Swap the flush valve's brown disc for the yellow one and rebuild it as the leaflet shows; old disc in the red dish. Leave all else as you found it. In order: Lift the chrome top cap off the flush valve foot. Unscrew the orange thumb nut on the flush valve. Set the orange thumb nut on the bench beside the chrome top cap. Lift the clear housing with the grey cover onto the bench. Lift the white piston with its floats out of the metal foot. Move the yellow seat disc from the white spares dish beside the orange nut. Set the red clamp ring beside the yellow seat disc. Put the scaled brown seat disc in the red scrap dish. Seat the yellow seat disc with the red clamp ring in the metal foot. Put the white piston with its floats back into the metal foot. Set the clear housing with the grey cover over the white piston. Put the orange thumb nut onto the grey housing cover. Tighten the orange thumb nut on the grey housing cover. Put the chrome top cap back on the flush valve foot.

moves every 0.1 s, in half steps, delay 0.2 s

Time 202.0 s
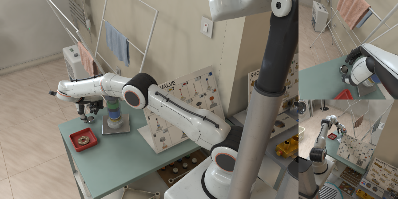C539 R417751530500600500539500592052t521530676i534603678m509603678r486557593l469555584e490648445

R502516500
hold
hold
hold
Rt500503500i500499500m500497500
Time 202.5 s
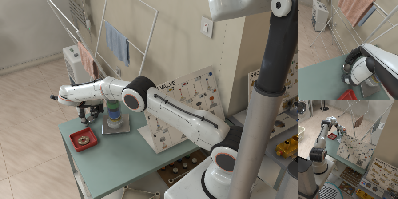C539 R417756530500600500539500592052t521530676i534603678m509603678r486557593l469555584e490652446

Rt500509500i500493500m500491500
Rt500512500i500489500m500488500
Rt500510500i500489500m500494500
Rt500498500i500501500m500499500
Rt501511497i499497499m500494498r500501499l501500499
Rt503524493i498491497m499488495r500500496l501501496
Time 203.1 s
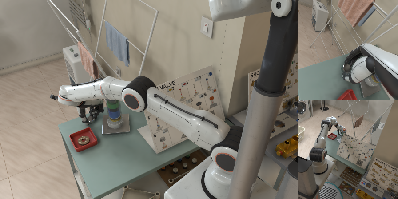C539 R417756530500600500539500592036t521538677i534595678m509594679r486557593l469555584e490652446

Rt503529491i498487496m499486494
Ri498487496m499486494r500500496l501501496
R504498500t503529491i498485496m500485494r499500496l501501497
Rr499500496l501501497
R502498500t503530490r500501496l500501497
